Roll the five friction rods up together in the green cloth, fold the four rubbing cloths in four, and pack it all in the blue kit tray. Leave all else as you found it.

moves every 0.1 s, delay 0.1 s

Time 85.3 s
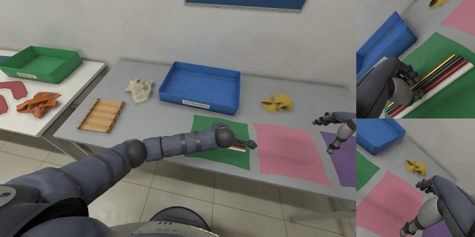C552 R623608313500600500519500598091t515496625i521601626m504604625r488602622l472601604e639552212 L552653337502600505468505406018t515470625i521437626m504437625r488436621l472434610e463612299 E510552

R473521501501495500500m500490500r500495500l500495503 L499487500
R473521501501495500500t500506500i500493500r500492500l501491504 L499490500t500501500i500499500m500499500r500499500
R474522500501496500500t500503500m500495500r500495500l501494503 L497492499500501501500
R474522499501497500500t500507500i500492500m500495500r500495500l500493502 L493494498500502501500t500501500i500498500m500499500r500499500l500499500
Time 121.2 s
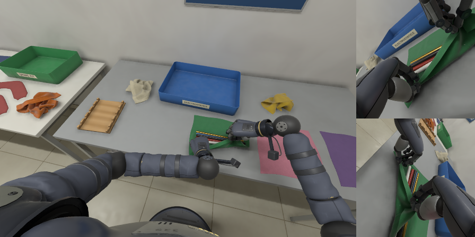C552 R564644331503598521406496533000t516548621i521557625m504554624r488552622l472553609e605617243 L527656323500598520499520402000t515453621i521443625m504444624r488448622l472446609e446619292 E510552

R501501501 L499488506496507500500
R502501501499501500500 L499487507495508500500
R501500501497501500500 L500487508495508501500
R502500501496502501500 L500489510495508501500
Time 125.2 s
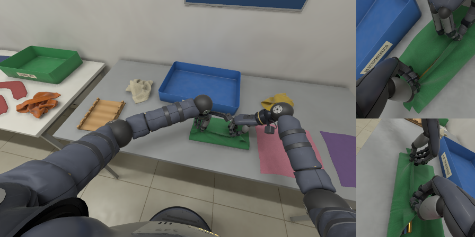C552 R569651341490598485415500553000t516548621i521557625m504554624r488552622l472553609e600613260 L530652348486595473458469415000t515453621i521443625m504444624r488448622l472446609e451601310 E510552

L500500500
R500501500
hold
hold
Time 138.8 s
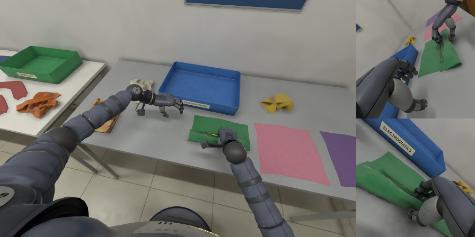C552 R552657336503598520519480596026t516529623i521570625m504572625r488571621l472568609e577632230 L495642367534594505407534487060t515491624i521416625m504416625r487415622l472413609e410599301 E510552

Rt500499501i500499500m500498500l500502500
R500501501t499490501i500505500m500503500r500505500l500509500
Rt499493501i500503500m500501500r500502500l500506500
R500501502t500489500i500508500m501507500r500507500l500510500
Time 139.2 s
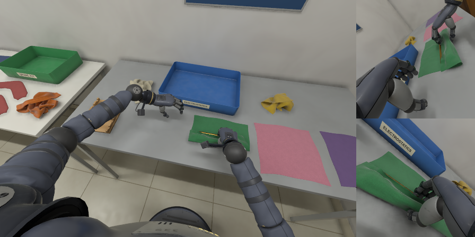C552 R552658336503598520519480596035t515523624i521572625m504574625r488574621l472575609e577632230 L495642367534594505407534487060t515491624i521416625m504416625r487415622l472413609e409599301 E510552

Rt500496500i500504500m501503500r500502500l500503500
R501499501t500491500i500508500m500507500r500507500l501507500
R501499501t500490500i500508500m500506500r500506500l501505500
Rt500490500i500505500m500504500l500505500
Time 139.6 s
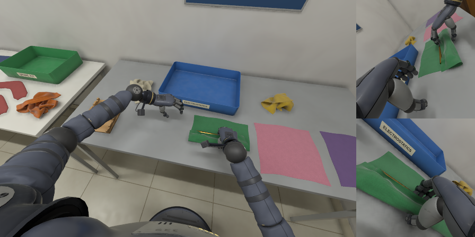C552 R552657337503598520519480596052t515514624i521581625m504581625r487581622l473583609e577632231 L495642367534594505407534487060t515491624i521416625m504416625r487415622l472413609e409599301 E510552

hold
hold
hold
R500499500t501497500m500501500r500501500l500501500 L502500500500501501500t500501500i500499500r500499500l500499500
R501492501499499500500 L509499502500504503500t500502500i500498500m500498500r500498500l500498500
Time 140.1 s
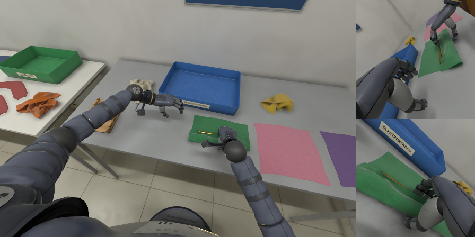C552 R552657337503598519519480596059t515508624i521583625m504582625r487583621l472585609e577632231 L495642367533594505407534487060t515491624i521416625m504416625r487415622l472413609e410599301 E510552

R502484502498497500500t500499500i500501500m500502500r500502500l500502500 L518498505500507506500t500504500i500496500m500496500r500496500l500496499
R504478502497496500500t500502500 L525497507499510508500t500504500i500496500m500496500r500496500e530487525
R506477502496494500500t500501500i500502500m500502500r500502500l500502500 L528497507499512509500t500504500i500497500m500497500r500497500l500497499
R507482503496490500500 L526498505500510508500t500502500i500498500m500498500l500499500
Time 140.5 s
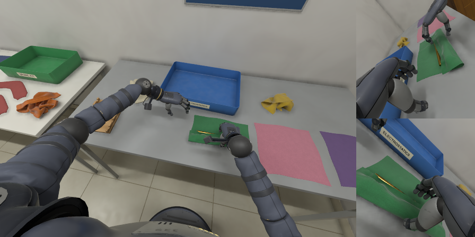C552 R553649337502599515513484598061t515508624i521584625m504584625r487585621l472587609e580630236 L504641369524597499403524501069t515495625i521411625m504412625r487411622l472409608e422594311 E510552

R509488504497487500500t500499500i500502500m500502500r500502500l500502500 L521500503501507505500r500499500l500499500
R511492504498484500500i500502500r500502500 L517500502501505503500t500501500m500499500
R512494505499483500500t500498500i500502500m500502500r500502500 L516500502501505503500i500499500m500499500r500499500
R515494506499483500500m500502500r500502500 L516501502501505503500
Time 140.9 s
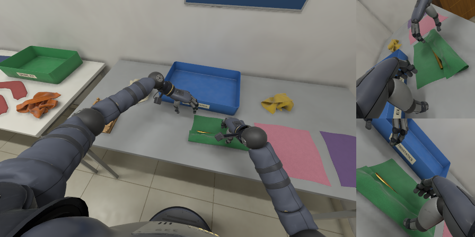C552 R558645339500599512490488599064t515507624i521586625m504586625r487587621l472589609e592626240 L512641370517599499402517510071t515496625i521410625m504410625r487410622l472408608e433591315 E510552

R517494506498483499500t500498500i500502500m500502500r500502500l501501499 L516502502500505502500t500501500i500499500m500499500r500499500l500499500
R518495507498483499500m500502500 L514503501500504502500
R518496507499483500500t500498500i500502500m500502500r500502500l500503499 L513502501501504503500i500499500m500499500r500499500
R518496508499483500500i500502500 L512502501501505503500
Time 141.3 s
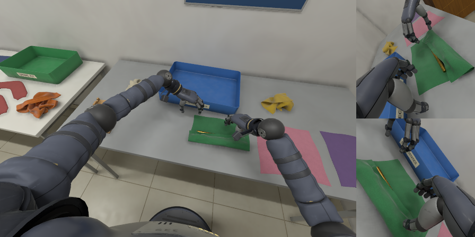C552 R565643342498600510465490593068t515505624i521588625m504589625r487589621l473588609e603618244 L518642371513599498402513517073t515497625i521409626m504409625r487409622l472408608e442589317 E510552

R517496508498483500500t500498500i500502500m500502500r500502500l499505498 L512502501501505502500t500501500m500499500r500499500l500498499
R516497508498483500500 L511503500500504502500
R515498509498483500500t500497500i500502500m500502500r500502500l500502499 L511504500500504503500i500499500m500499500r500499500
R513498510499483500500 L511503501501505503500
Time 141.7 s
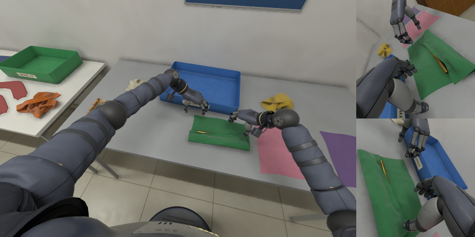C552 R572641346497600506442493581072t515503624i521590625m504591625r487591622l473590609e609611250 L523644371509600497403510524074t515498625i521409626m504408625r487408622l473409609e451587319 E510552

R510499510499483499500i500502500m500502500r500502500l499504499 L510503500501505502500
R508500509499483499500 L510503500500504502500
R506500510499483499500 L510503500500503502500
R505502510499482499500 L510504500501502502500
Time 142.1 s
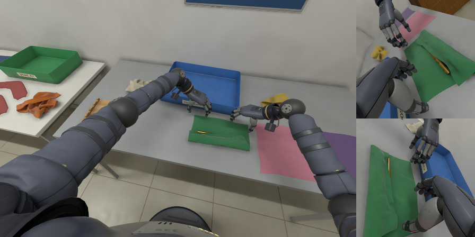C552 R576641350496600504423495564075t515502625i521592625m504592625r487593622l472593608e610606259 L528645371506600497405507530075t515498625i521408626m504408625r487408622l473409609e461584319 E510552

R504505510499482499500 L510506500
R504507510500483499500 L509506500501501501500
R503509511500483499500 L509506500
R504511511500483499500 L508506500500500501500
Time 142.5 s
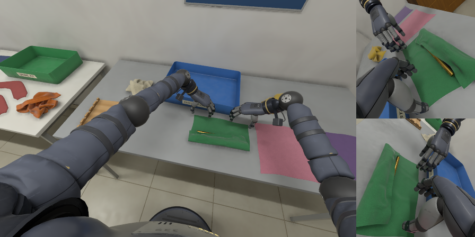C552 R578644355497600502409496541075t515502625i521592625m504592625r487593622l472594608e606602269 L532648371504600498405505531075t515498625i521408626m504408625r487408622l473409609e470581318 E510552

R503511510500484499500 L506505499500500501500e532485493
R502507506500490499500 L503502499501501501500e519490495
hold
hold
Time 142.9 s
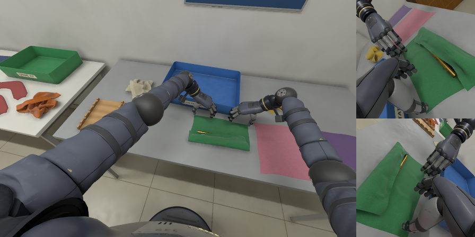C552 R579648358498600501404497527075t515502625i521592625m504592625r487593622l472594608e602599276 L533649371503600499405503532075t515498625i521408626m504408625r487408622l473409609e479577316 E510552

R499500499500500500500
hold
L500500500
Le508497498
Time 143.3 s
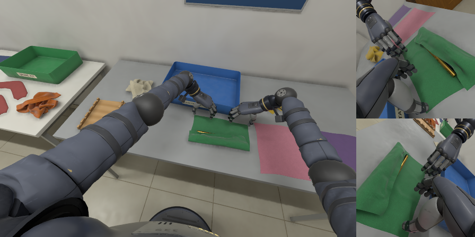C552 R579648357497600501404497527075t515502625i521592625m504592625r487593622l472594608e602599276 L533649371503600499405503532075t515498625i521408626m504408625r487408622l473409609e479577316 E510552

R500499500 Le509497499
Le504500500
Re502504500 L500500500499500500500e501503501
R500500500
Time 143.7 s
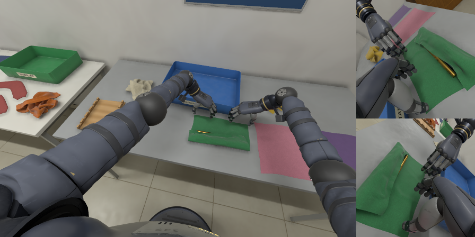C552 R579646358498600502404497527075t515502625i521592625m504592625r487593622l472594608e602599276 L533648371503600499405503532075t515498625i521408626m504408625r487408622l473409609e481575315 E510552

hold
hold
hold
L500500500
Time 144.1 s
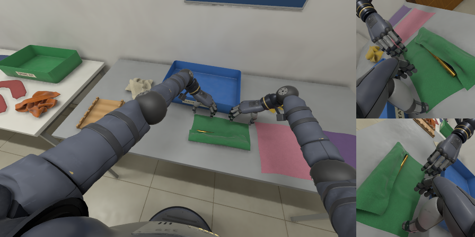C552 R579645358498600501404497527075t515502625i521592625m504592625r487593622l472594608e603599276 L533647371503600498405503532075t515498625i521408626m504408625r487408622l473409609e481575315 E510552

hold
L500501502500498500500e484509504
L500500500501497500500e461520509
L497499494501496500500
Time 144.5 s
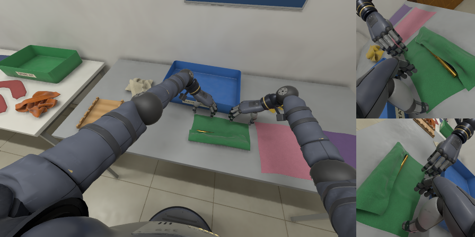C552 R579646358497600501404497527075t515502625i521592625m504592625r487593622l472594608e602599276 L533647372503600499405503530075t515498625i521408626m504408625r487408622l473409609e472579317 E510552

L496499490500496500500
L498499492500497499500
L500499491500495499500e476506503
L499499488500492500500e469507502
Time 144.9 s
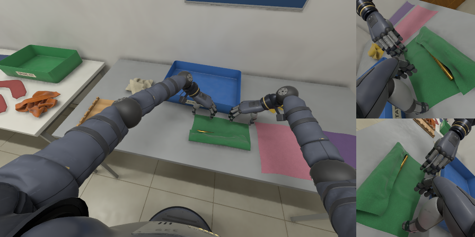C552 R579646358497600501404497527075t515502625i521592625m504592625r487593622l472594608e603599276 L532647368503600500403503523075t515498625i521408626m504408625r487408622l473409609e458585319 E510552

L498499489500493500500
L498499495
hold
hold
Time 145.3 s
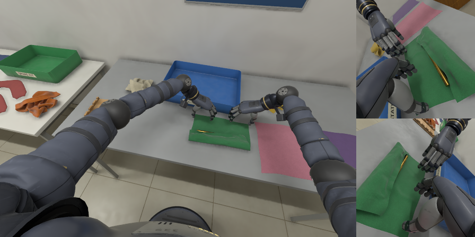C552 R579646358498600501404497527075t515502625i521592625m504592625r487593622l472594608e603599276 L532647365503600500402503517075t515498625i521408626m504408625r487408622l473409609e452587319 E510552

hold
hold
L499500499
R499500498 L499500498 B501500500
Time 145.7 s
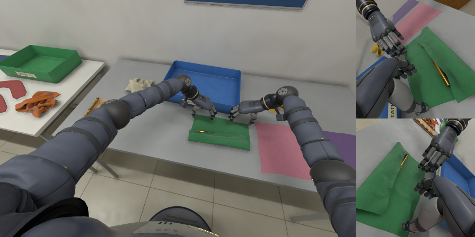C552 R579646358498600501404497527075t515502625i521592625m504592625r487593622l472594608e603599276 L532647365503600500402503517075t515498625i521408626m504408625r487408622l473409609e452587319 E510552

R499500496 L499500496 B504500500
R499500494 L499500494 B507500500
R499501492 L499500492 B509500500
R498501490 L498501490 B510500500
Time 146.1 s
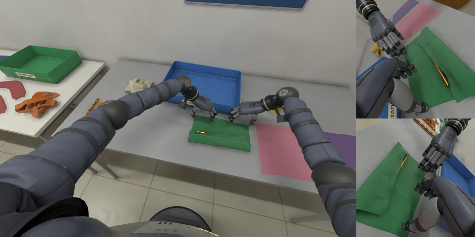C552 R578646355498600502404497527075t515502625i521592625m504592625r487593622l472594608e604600273 L531647363503600500402503517075t515498625i521408626m504408625r487408622l473409609e449588319 E510552

R497500488 L497500488 B512500500
R497499486 L497499486 B514500500
R497500486 L497499486 B515500500
R498501486 L498501486 B515500500
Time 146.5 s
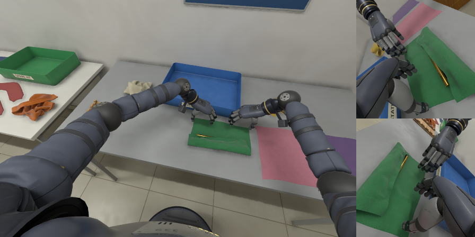C552 R577646349498600502404497527075t515502624i521592625m504592625r487593622l472594608e607603268 L530646357503600500402503517075t515498625i521408626m504408625r487408622l473409609e443589318 E510552

R498500485 L497501486 B515500500
R497499485 L497500485 B515500500
R497500485 L497499485 B514500500
R498500487 L498500487 B513500500
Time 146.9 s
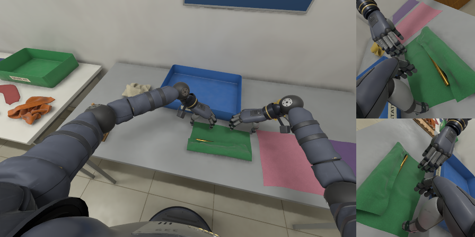C552 R576646343498600502404497527075t515502625i521592625m504592625r487593622l472594608e610605262 L529647351503600500402503517075t515498625i521408626m504408625r487408622l473409609e438590317 E510552

R499500489 L498500489 B512500500
R498500490 L498500490e493498500 B511500500
R498500492 L498500492 B508500500
R499500494 L499499494 B506500500
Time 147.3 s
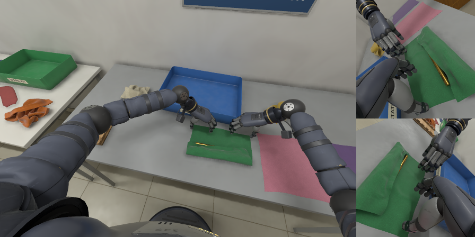C552 R575646338498600501404497527075t515502625i521592625m504592625r487593622l472594608e611605257 L528647346503600500402503517075t515498625i521408626m504408625r487408622l473409609e435590316 E510552

hold
hold
L500500499
R499499499
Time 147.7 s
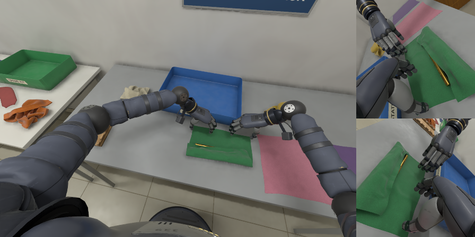C552 R575646338498600501404497527075t515502625i521592625m504592625r487593622l472594608e611606257 L528647346503600500402503517075t515498625i521408626m504408625r487408622l473409609e435590316 E510552

hold
R500500500
hold
hold
R500501502500499500500 L502501503500501500500
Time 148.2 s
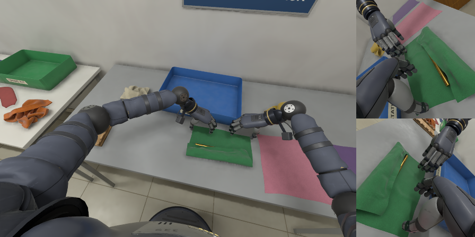C552 R575646338498600501404497527075t515502625i521592625m504592625r487593622l472594608e612606257 L528647346503600500402503517075t515498625i521408626m504408625r487408622l473409609e435590316 E510552

R501503504500497500500 L504503507500503500500
R501505505500496500500 L506505511500504500500
R502508506499495499500 L507507513500505501500
R502511506499494499500 L507510511500506501500
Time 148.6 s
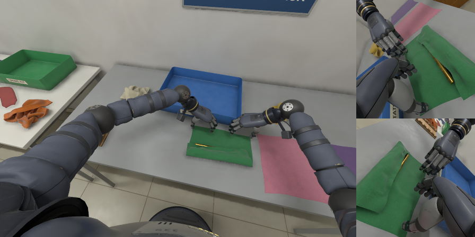C552 R576648340498600501402498521075t515502625i521592625m504592625r487593622l472594608e610605260 L531649350503600499403503523075t515498625i521408626m504408625r487408622l473409609e441591317 E510552

R501513506500494500500 L505512508500505501500
R501515504500495500500 L503513506501504500500
R500515503500496500500 L502513503
R500512501 L500511501500501500500
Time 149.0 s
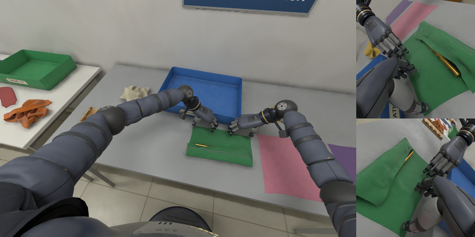C552 R576654342498600500401498514075t515502625i521592625m504592625r487593622l472594608e607605264 L532655353502600500404502529075t515498625i521408626m504408625r487408622l473409609e448592316 E510552

R499508500500499500500 L500507500
R500504500
R500501500 L500501500
hold
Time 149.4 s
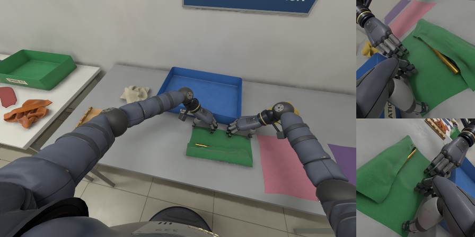C552 R576657342498600500401498513075t515502625i521592625m504592625r487593622l472594608e606606265 L532657353502600499404502529075t515498625i521408626m504408625r487408622l473409609e449593316 E510552

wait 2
R500501500 L500501500
L500502500
R500501500 L500503500
R500501500 L500503500
R500502500 L500503500
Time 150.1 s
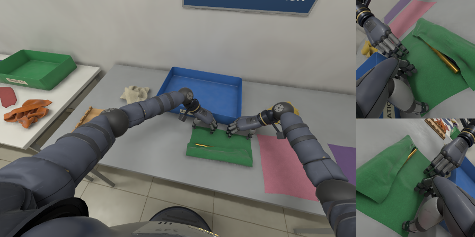C552 R576657342498600500401498513075t515502625i521592625m504592625r487593622l472594608e606606265 L533657353502600499404502529075t515498624i521408626m504408625r487408622l473409609e449593316 E510552

Rr500498500l500499500 L499504500r500502500l500499500
R500501500t500506500i500497500m500498500r500494500l500495502 Lt500494500i500502500m500502500r500505500l500502500
Rt500503500m500497500r500497500l500498501 Lt500497500i500503500m500503500r500502500l500499500
R499502500t500504500m500498500r500496500l501496501 L500503500t500493500m500502500r500504500l500502500
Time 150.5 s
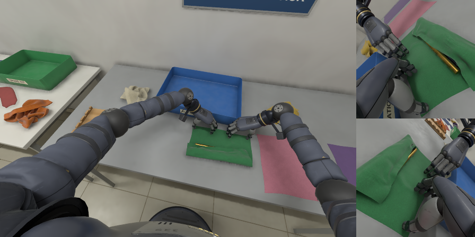C552 R576657342498600500401498513072t515504624i521591625m504591625r487589622l472591609e606606265 L532657353501600500404501529074t515498624i521409626m504409625r487411622l473411609e450593316 E510552

Rt500511500i500494500m500496500r500496500l501496500 L501503499t501484500i499507500m500505499r500504500l500503500
R498502501t500503500i500499500m500499500l500497500 L502504499t501475499i499512500m500507499
R498502501t500511500i500495500m500496500r500497500l500498500 L502504499t501477498i500512499m500508499r500504500l500503500
R498503501t501518499i500490500m500493500r500496500l500497500 L502504499t500506500i500497500m500500501r500499500l500499500
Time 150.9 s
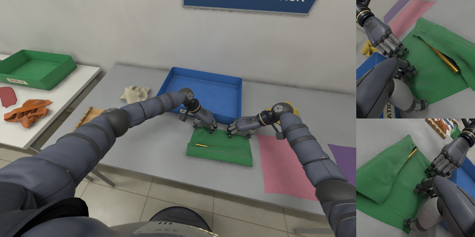C551 R576657342498600500401498513064t515508624i521587625m504588625r487585622l473587609e606606265 L533657353501600500404501529049t515482624i521420626m504415624r487415622l473414609e450593316 E510552

R498503501t501521498i500488500 L503503499i500495500m500500501r501500500l499500500
Rt501517497i500490499m500492499r500494500l500494500 Lt500518501i500495500
R498503501t501508498i500494499m500493499r500493500l499494500 L501504500i500501500m500502500r500503500l500502500
R498502501t500499501i500499500m500497500r500496500l500496500
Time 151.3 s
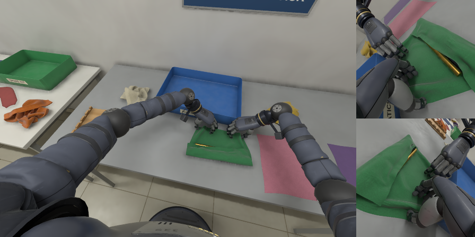C552 R575658342498600500401498513032t516529622i521574625m504579625r487579622l473581609e605606265 L534657353502600500404502529059t515490624i521417625m504416625r488415622l472414609e451593316 E510552

R498502501t499490502i500503500m500501500r500501500l500501500 L500503499t500499500i500503500m500503500r500503500l500503500
Rt499485502i500507501m500503501r500504500l500504500 L501503499t500493500m500501500r500505500l500505500
R499502500i500504501m500501501r500502500l500502500 Lt501486500i500505500m500502500
R499503500t499488501i500502500 L502503500t502477498i500509499m500504499r500504500l500503500
